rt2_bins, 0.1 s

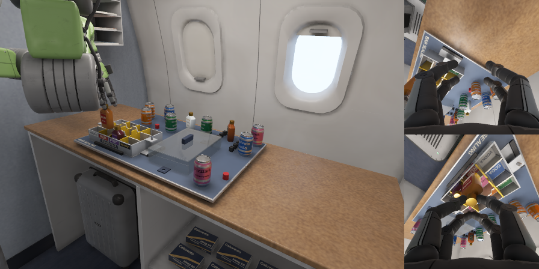R 390 110 190, 19 -19 -96, 68 73 -1, 14, tips 18 -15 146, 18 16 146, -18 5 146, -18 -5 146. L 483 324 187, 10 -14 -98, 82 58 0, 51, tips 18 33 147, 18 -33 147, -18 -32 147, -18 33 147. Base. Camera -151 -629 435, 79 48 -38, 54 -84 5

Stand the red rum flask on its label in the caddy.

0 128 128 125 128 128 128 255 128 128 128 128 128 128 128 128 128 128 128 128 128 128 128 128 128 128 152 128 128 128 128 128 128 128 128 128 128 128 128 128 128 128
